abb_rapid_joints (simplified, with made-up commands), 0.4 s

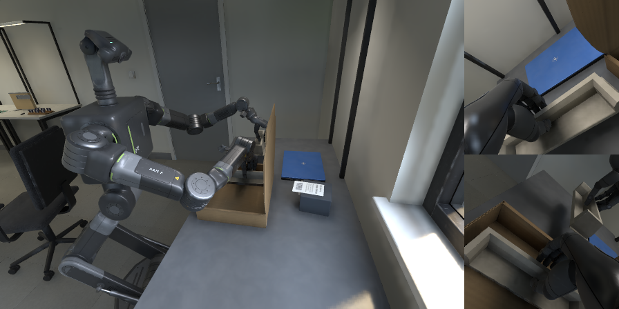R joints 62 4 -67 72 68 -62 -20, 484 134 42, -2 2 -100, 22 97 1, 28, tips 15 25 125, 21 68 125, 4 69 125, -13 68 121, -27 71 110. L joints 49 41 -23 81 51 -76 -1, 599 349 119, 0 0 -100, -97 23 0, 12, tips 14 -33 124, 21 -60 125, 4 -60 126, -13 -60 122, -28 -57 109. Torso joints 288. Base. Camera 431 -791 611, 0 89 -45, 100 -3 -7
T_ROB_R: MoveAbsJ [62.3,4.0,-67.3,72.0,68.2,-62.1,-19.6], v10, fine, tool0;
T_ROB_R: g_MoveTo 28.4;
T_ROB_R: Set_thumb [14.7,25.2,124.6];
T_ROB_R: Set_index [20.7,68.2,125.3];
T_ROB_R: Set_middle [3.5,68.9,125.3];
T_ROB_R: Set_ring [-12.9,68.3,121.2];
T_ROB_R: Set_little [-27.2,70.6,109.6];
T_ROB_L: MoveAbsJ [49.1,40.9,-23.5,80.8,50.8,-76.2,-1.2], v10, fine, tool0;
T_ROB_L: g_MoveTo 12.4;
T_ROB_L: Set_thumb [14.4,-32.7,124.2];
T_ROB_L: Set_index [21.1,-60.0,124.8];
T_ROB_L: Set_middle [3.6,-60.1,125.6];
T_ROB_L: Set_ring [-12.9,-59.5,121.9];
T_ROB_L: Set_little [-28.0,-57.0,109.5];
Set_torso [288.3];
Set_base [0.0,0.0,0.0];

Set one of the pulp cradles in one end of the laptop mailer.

T_ROB_R: MoveAbsJ [63.9,5.7,-66.3,75.9,68.8,-64.7,-17.2], v60, fine, tool0;
T_ROB_R: g_MoveTo 39.3;
T_ROB_R: Set_thumb [14.7,17.1,124.6];
T_ROB_R: Set_index [20.7,76.2,125.3];
T_ROB_R: Set_middle [3.5,75.9,125.3];
T_ROB_R: Set_ring [-12.9,76.3,121.2];
T_ROB_R: Set_little [-27.2,78.6,109.6];
T_ROB_L: g_MoveTo 0.0;
T_ROB_L: Set_thumb [14.3,-43.8,121.1];
T_ROB_L: Set_index [20.8,-53.8,122.7];
T_ROB_L: Set_middle [4.1,-56.3,123.5];
T_ROB_L: Set_ring [-12.6,-57.8,121.1];
T_ROB_L: Set_little [-27.9,-57.5,109.4];
Set_base [0.0,0.1,0.0];
